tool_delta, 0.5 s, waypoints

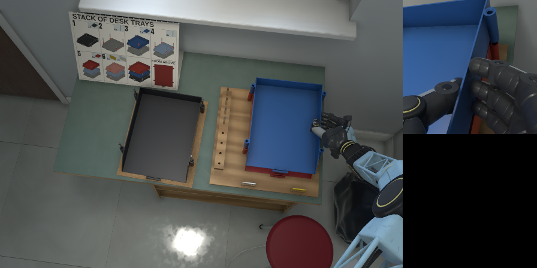R 447 1400 542, -25 62 74, 96 29 8, 0, tips 0 -13 176, 30 7 176, 0 10 178, -30 13 178. Camera 1522, 0 94 34, 100 0 0

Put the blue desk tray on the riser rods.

R520435487506501502500t500520490i500497499m500491496r500488496
